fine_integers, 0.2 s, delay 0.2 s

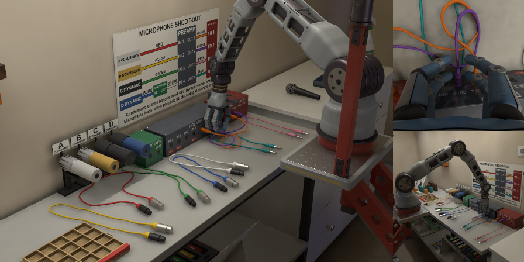R 768 -148 49, -1 10 -99, 1 99 10, 23, tips 19 -20 147, 18 19 147, -18 20 147, -18 -20 146. Base. Camera -308 1359 866, 56 -72 -41, -79 -62 0
76847,-14848,4856,-213,-31296,-1623,2309,1866,-1981,14666,1842,1928,14674,-1842,2009,14657,-1842,-2016,14625,0,0,0

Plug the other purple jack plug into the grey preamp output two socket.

76693,-14852,4841,-110,-31286,-1628,1529,1866,-1531,14666,1842,1478,14674,-1842,1604,14654,-1842,-1667,14625,-1,3,0
